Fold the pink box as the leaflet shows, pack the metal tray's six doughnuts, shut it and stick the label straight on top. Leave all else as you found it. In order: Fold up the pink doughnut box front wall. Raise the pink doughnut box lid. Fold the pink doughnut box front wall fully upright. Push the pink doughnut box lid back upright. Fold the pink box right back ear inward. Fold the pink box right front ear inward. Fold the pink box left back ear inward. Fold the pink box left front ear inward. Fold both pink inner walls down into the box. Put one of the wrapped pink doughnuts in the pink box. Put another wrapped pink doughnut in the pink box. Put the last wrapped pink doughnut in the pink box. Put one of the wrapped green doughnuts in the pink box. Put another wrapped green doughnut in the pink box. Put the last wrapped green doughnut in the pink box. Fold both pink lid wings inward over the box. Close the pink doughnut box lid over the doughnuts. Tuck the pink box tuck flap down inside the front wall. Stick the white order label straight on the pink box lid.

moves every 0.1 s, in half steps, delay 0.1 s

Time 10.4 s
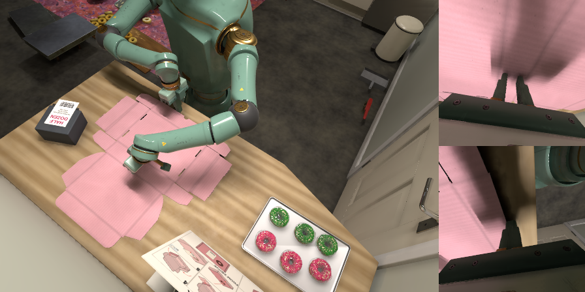C558 R478713419517598489557499582000e409669465 L445717357468592522442500418020e529648362

R491446485e499466494
R488436481e499460494
R484426474e499450494
R479424468
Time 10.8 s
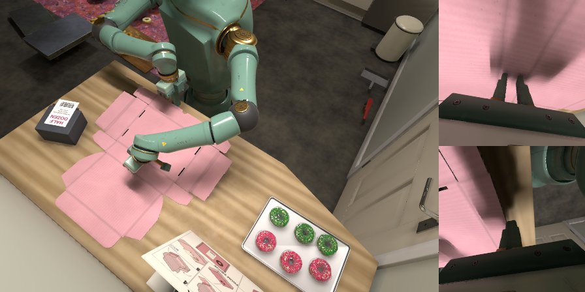C558 R476699417517598489557499582000e409657463 L445717357468592522442500418020e530648362

R477426464
R474428459
R470432455
R469436451
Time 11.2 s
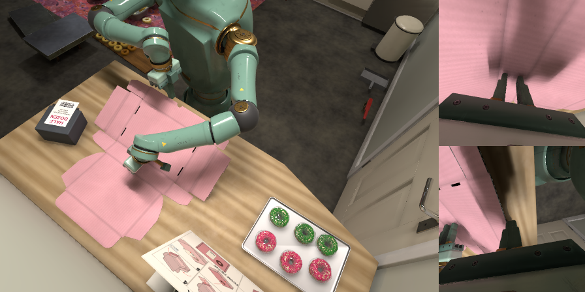C558 R472685411517598489557499582000e410648462 L444717357468592522442500418020e530648362

R467442449
R469452451
R472462457
R483480472
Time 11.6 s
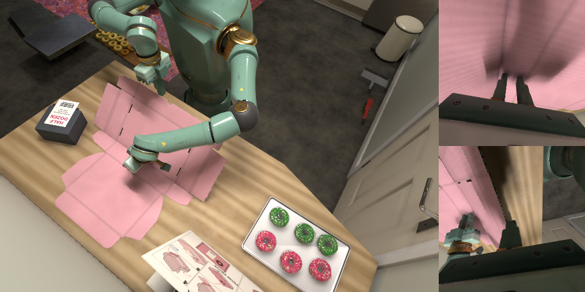C558 R465670401517598489557499582000e414638461 L444717357468592522442500418020e530648362

R493496487
hold
hold
R511520511
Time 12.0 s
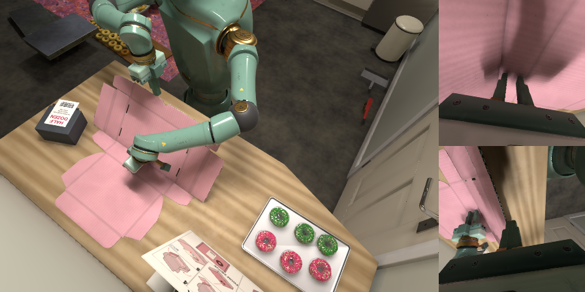C558 R463669399517598489557500582000e415638461 L444717357468592522442500418020e530648362

R525540531e482532504
R534558543 Le492502499
R537570550
R535580550
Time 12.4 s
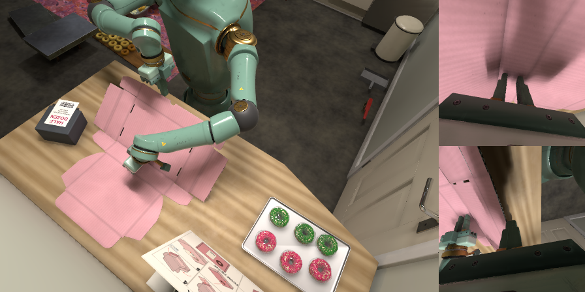C558 R470680408516598488558500582000e410645462 L444717357468592522442500418020e529647362

R534584547
R532584543
R528584541e497562506
R523578532
